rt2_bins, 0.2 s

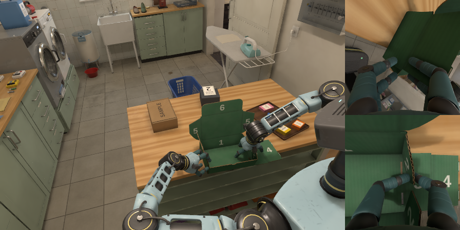R 467 -108 919, 32 -17 -93, -27 -96 9, 0, tips 18 8 121, 19 20 130, -19 71 129, -19 -59 133. L 457 140 970, 14 -79 -60, 34 -53 78, 22, tips 19 20 128, 19 -18 128, -19 -18 128, -19 19 128. Base. Camera -93 470 1756, 74 -27 -62, -40 -91 -8

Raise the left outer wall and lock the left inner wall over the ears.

0 128 128 128 128 128 128 255 128 128 128 128 128 128 128 128 128 128 128 128 129 120 129 143 131 125 168 128 130 128 128 124 129 128 124 129 128 131 129 128 128 128
